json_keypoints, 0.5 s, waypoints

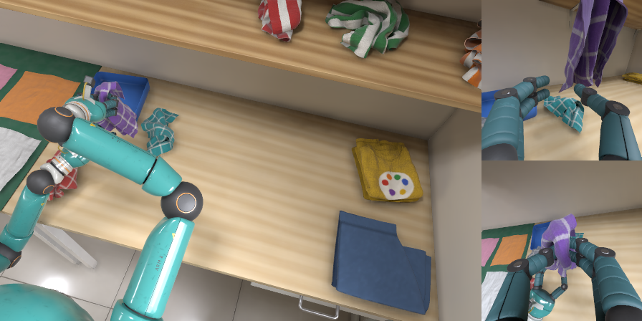R 625 31 1154, 81 15 -57, 6 -98 -17, 1, tips 0 -8 143, 12 9 145, -12 10 145. L 642 91 971, 90 -43 7, -43 -90 -1, 37, tips 0 28 145, 12 -26 146, -12 -27 146. Base. Camera 112 -435 1842, 53 9 -84, 25 -97 6
{"right": {"points": [527.9, 12.9, 1222.0, 624.2, 41.5, 1155.4, 625.5, 20.7, 1151.8], "thumb": [0.0, -8.3, 142.6], "index": [11.5, 9.4, 144.8], "middle": [-11.5, 10.4, 145.1]}, "left": {"points": [533.7, 142.1, 962.3, 629.5, 64.8, 970.3, 654.0, 116.3, 971.0], "thumb": [0.0, 27.7, 145.1], "index": [11.5, -26.5, 146.2], "middle": [-11.5, -26.5, 146.1]}, "base": [0.0, 0.0, 0.000]}

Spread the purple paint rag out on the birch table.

{"right": {"points": [532.2, 10.8, 1253.7, 627.9, 38.3, 1186.0, 629.0, 18.7, 1182.6], "thumb": [0.0, 14.1, 129.1], "index": [11.5, -9.1, 135.9], "middle": [-11.5, -8.6, 135.9]}, "left": {"points": [533.4, 142.5, 993.7, 629.3, 65.2, 1000.5, 653.8, 116.7, 1001.0], "index": [11.5, -26.6, 145.7], "middle": [-11.5, -26.4, 146.5]}, "base": [0.3, 0.0, 0.000]}
